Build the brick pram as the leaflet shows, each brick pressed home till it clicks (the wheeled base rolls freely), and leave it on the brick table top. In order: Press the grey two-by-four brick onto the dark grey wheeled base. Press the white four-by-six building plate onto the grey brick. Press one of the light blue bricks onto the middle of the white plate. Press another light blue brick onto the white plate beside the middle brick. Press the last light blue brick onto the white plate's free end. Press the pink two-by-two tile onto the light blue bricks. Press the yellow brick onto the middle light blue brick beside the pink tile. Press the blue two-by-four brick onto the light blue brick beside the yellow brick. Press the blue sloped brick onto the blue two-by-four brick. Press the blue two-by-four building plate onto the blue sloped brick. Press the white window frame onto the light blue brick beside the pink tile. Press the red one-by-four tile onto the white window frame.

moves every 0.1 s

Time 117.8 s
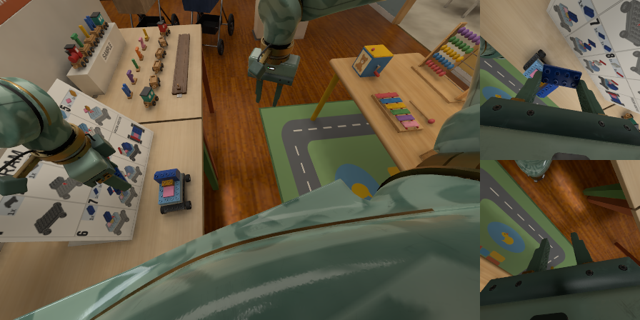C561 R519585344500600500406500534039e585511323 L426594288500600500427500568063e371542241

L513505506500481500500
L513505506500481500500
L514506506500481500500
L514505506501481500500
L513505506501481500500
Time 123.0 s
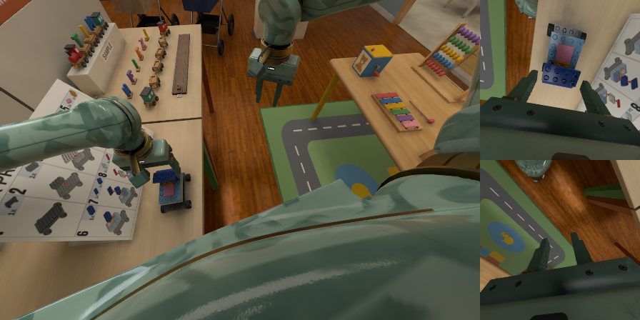C561 R519585344500600500406500534039e585511323 L444609297502600499401502483078e382545259

L490469498500496501500
L476467496500492501500
L463469495500487501500e481480473
L455470494500484501500
L454469494499483501500
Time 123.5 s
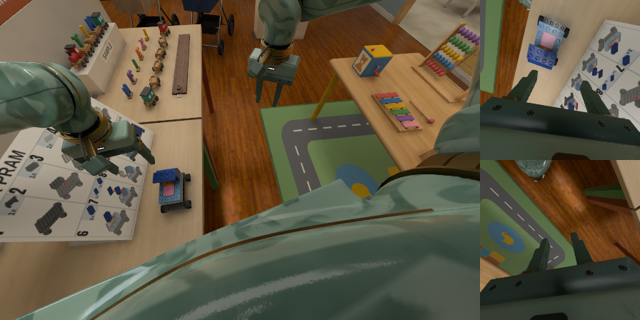C561 R519585344500600500406500534039e585511323 L432594296500600500405500469078e375534248

L453469494499484502500
L453470494500484502500
L452471494501483502500
L452471494500483502500
L452473494500483502500
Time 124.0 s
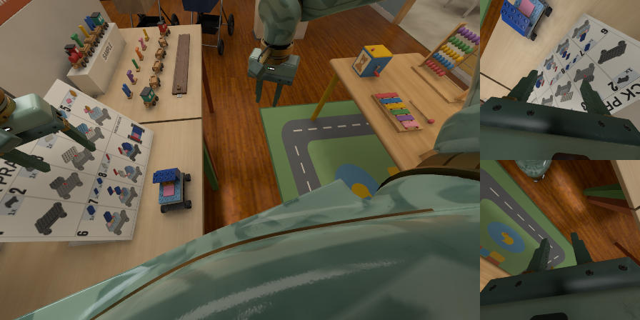C561 R519585344500600500406500534039e585511324 L404576293498600500421498439078e368525231

L451475494500483502500
L448479494501483502500
L447483494501483501500
L450491494501484501500
L455498494501486502500
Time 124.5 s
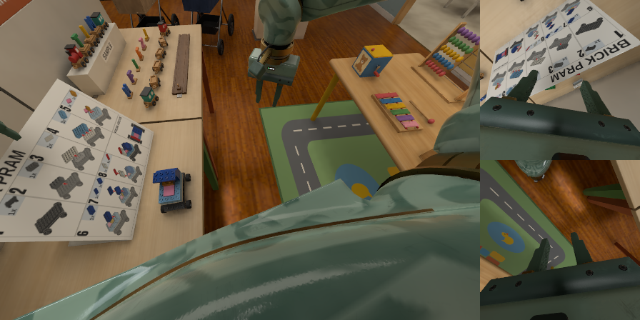C561 R519585344500600500406500534039e585511324 L377567290496600500443498418078e366523220

L460504495501487502500
L464510496501488502500
L468517496501489502500
L469523496500488502503
L468531495500487502500
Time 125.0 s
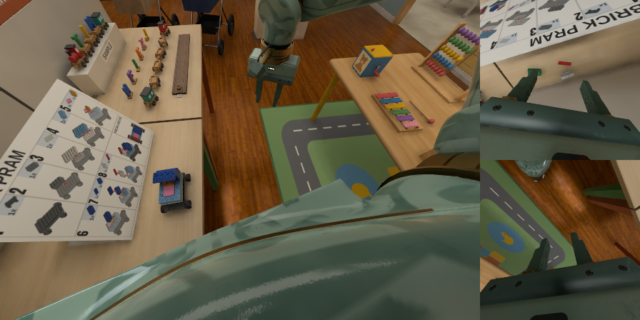C561 R519585344500600500406500534039e585511323 L358573287494600500463498407081e365527216

L466538495501486502500
L466542495501485502500
L467544495501484502500
L469546496501484503500
L471547496501484503503
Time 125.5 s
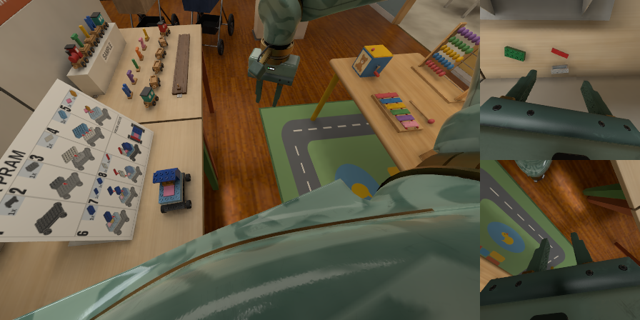C561 R519585344500600500406500534039e585511323 L341596285491600499490498401081e365535216

L472547496501484503500
L473547496501485503500
L476543497501487503500
L481536498501488503500
L487526499501491502500
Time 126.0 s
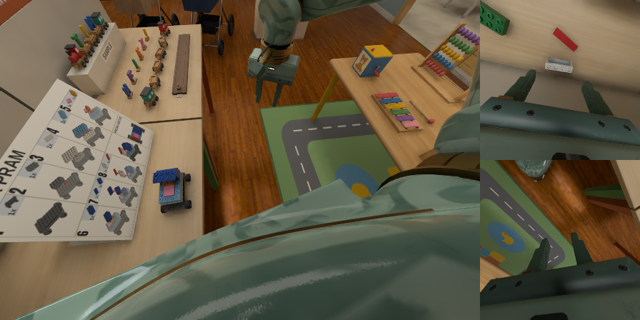C561 R519585344500600500406500534039e585511323 L327619283488599496516498401084e366543224

L492517499501495502500
L496508499501498501500
hold
hold
hold
hold
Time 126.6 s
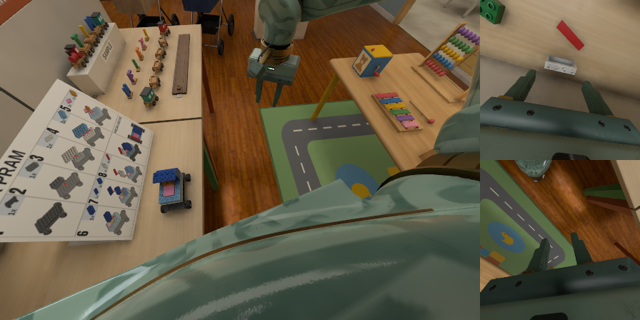C561 R519585344500600500406500534039e585511323 L325623283487599497521500402084e367545225

hold
L501503501
L502508501
L503515501500501500500
L502519501
L501521501500501500500
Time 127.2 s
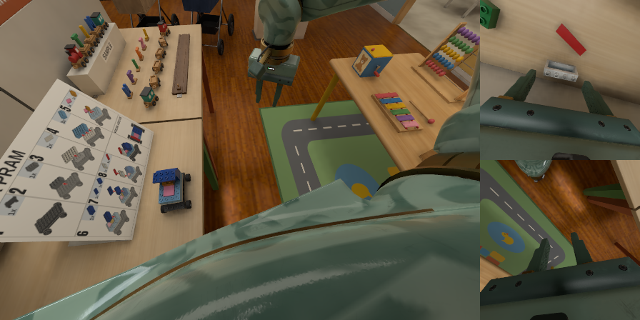C561 R519585344500600500406500534039e585511323 L326629283487599497521499402084e368548227

L501520500
L501516500
L500511500
L500505500
hold
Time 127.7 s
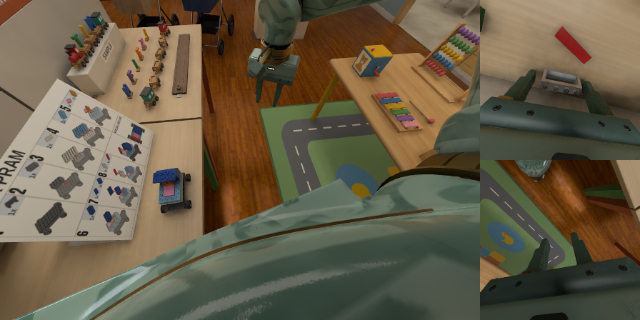C561 R519585344500600500406500534039e585511323 L326637283487599497520499402084e369552230

hold
L500500499500500501460
L500500500500500501460
L500499500500500500460
L500499500501500500490
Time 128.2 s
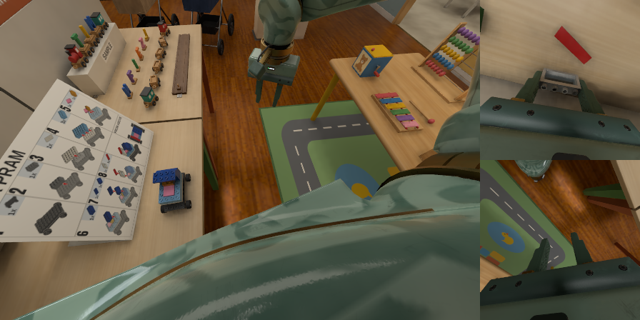C561 R519585344500600500406500534039e585511323 L326637283486599497520500402063e369552230

L501498500501500500490
L501493499500500500490
L501485499
L502475499500501499500
L504466500500503499500e494481489
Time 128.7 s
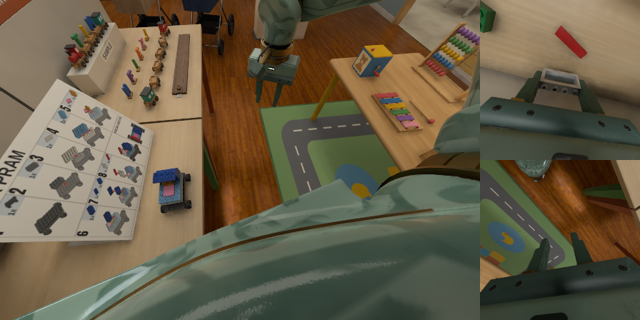C561 R519585344500600500406500534039e585511323 L326629283486599498519500402063e368549227

L510462499500507499500
L514462498499510498500
L518457498499512498500
L522452499499514497500
L525449499499515497500
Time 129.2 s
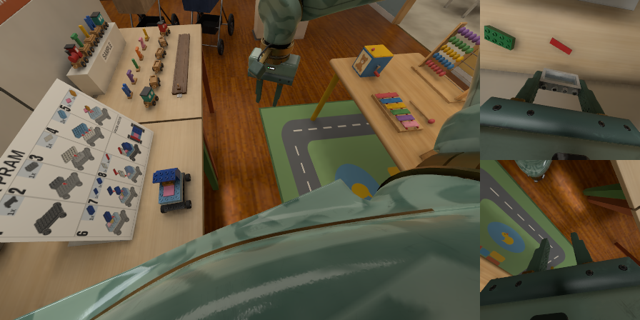C561 R519585344500600500406500534039e585511323 L335606283489599500498500400063e365539217

L527449499499516498500
L529450500499516498500
L531451500499516498500
L533452500500515499500
L535454500500515499500
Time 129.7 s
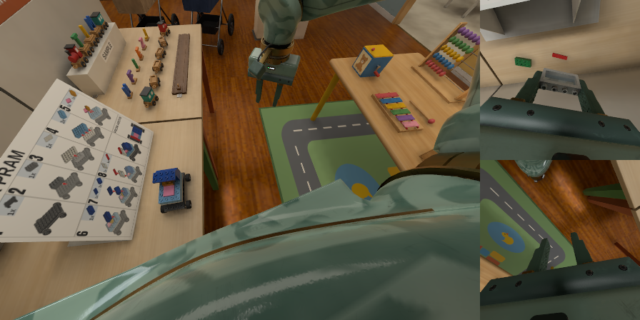C561 R519585344500600500406500534039e585511323 L351580283490599503470500405063e365532210

L538456501499516499500
L541459501499516499500
L547468502499516499500
L552478502499517499500e502486507
L555491503499517499500
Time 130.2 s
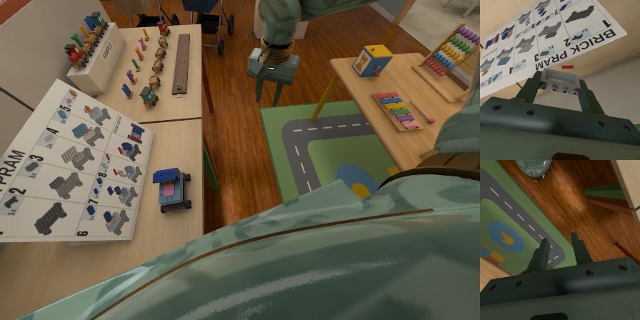C561 R519585344500600500406500534039e585511323 L375564284492600505443499418063e365526212

L557503504499517499500
L556515504499517499500
L555521504499517498500
L553525503499517498500
L552528503499516499500
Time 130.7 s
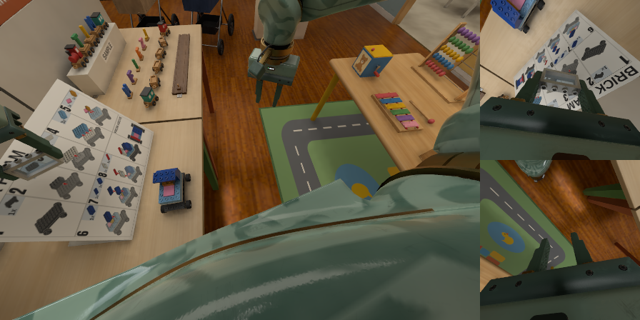C561 R519585344500600500406500534039e585511324 L403573286494600505421498439063e366525221

L552529504500516499500
L551530504500516499500
L551531503501516499500
L551531501501516499500
L550531498502516499500
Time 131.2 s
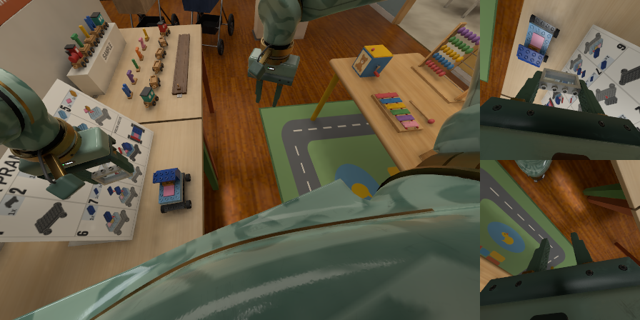C561 R519585344500600500406500534039e585511323 L429589287496600508407499464063e371530240

L549532494502516500500
L544532490503515500500
L535532488504513500500
L521535490503507499500
L510536495
